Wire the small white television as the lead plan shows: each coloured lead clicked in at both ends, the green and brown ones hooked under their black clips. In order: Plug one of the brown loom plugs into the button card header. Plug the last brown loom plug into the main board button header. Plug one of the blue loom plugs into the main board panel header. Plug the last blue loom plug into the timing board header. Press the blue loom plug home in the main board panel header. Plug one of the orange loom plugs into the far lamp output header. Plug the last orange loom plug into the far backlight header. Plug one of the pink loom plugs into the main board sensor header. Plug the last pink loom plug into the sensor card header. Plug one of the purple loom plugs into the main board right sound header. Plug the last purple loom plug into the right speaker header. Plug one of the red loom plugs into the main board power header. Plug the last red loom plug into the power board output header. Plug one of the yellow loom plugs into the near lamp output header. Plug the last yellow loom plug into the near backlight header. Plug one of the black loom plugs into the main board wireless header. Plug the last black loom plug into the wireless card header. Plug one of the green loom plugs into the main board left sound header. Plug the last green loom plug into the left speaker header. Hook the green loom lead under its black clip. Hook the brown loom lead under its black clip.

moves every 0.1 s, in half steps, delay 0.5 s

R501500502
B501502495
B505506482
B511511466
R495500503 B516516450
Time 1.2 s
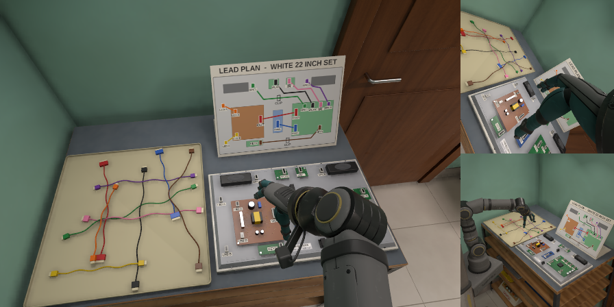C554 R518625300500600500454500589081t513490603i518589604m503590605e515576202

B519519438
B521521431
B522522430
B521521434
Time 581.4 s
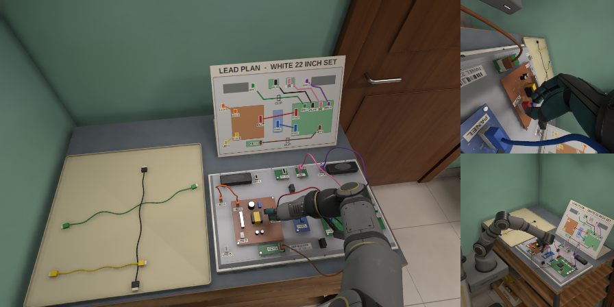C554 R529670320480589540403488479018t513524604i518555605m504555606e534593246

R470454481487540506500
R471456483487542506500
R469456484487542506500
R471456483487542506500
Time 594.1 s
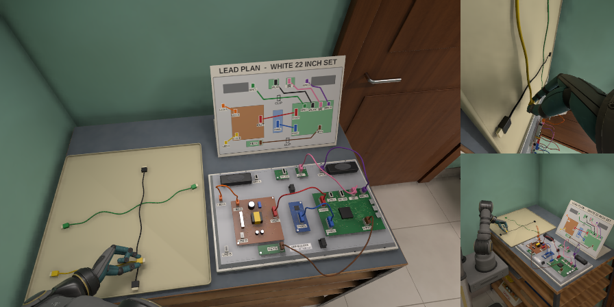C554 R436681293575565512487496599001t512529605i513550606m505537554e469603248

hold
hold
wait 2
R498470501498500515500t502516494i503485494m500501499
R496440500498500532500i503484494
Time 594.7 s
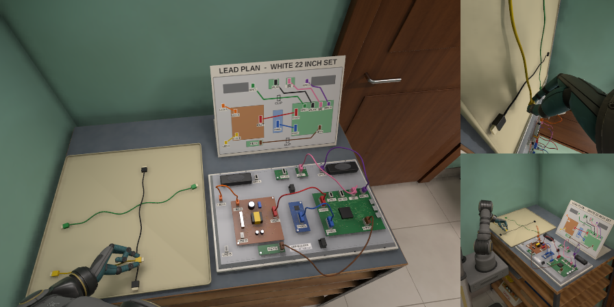C554 R436680293575565512487496599001t512529605i513550606m505537553e469603247

R493412500497500544500
R493404500497500549500
R498398501495500550500
R506392501497502549500
R515384502496502547500
R521378504498502546500
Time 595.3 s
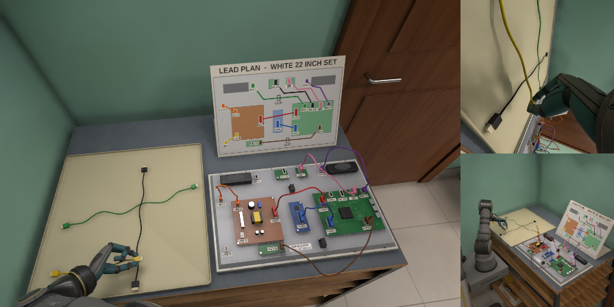C554 R435675293568572512487496599001t512530605i514550606m505538552e475597245

R529380506498500546500
R539388509498500543500
R562418516497500530500
R585450523
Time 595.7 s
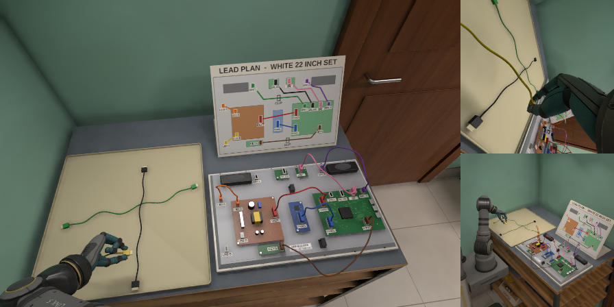C554 R434661293549587511489494599001t512530605i514550606m505538552e486590239

R604476532
R615490535
R621496536
R622500535500502500500
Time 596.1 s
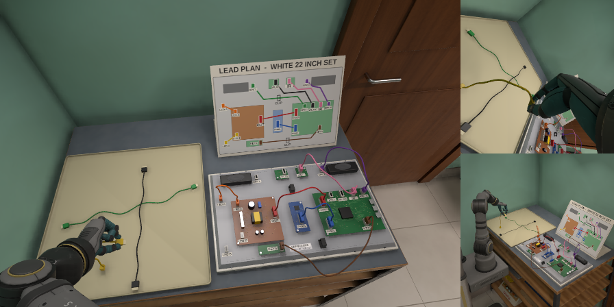C554 R437642294524597510491492599001t512530605i514550606m505538552e500584228

R617508534t503516495
R612518530
R602530522500500500500
R595542517
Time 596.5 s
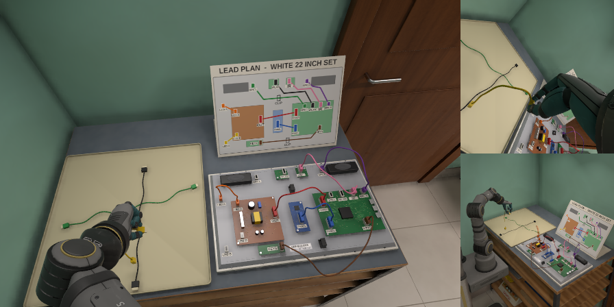C554 R452635298518598509491493599001t512530605i514550606m505538552e509583218

R587554515499500510500
R581562514498500520500
R572564514496500531500
R564562512494500539500
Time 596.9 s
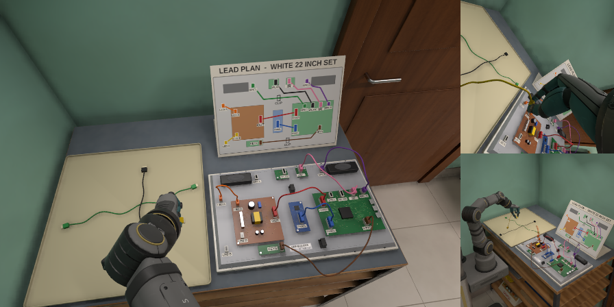C554 R472636303517598509492492599001t512530605i514550606m505538552e515585210

R554554511494500544500e549510507
R548548510494502548500
R543542509495500550500
R541542510494500551500
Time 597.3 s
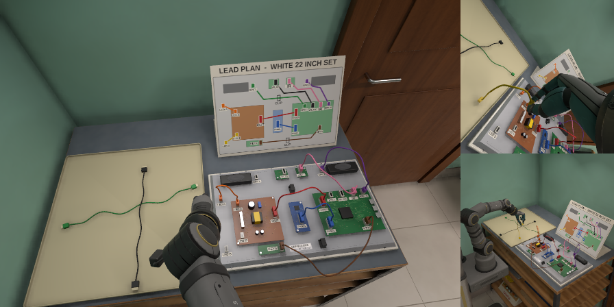C554 R487645305513599508492492599001t512530605i514550606m505538552e519586206

R541542510494500551500
R543544509493502549500
R543546509493502549500
R540548508493502546500
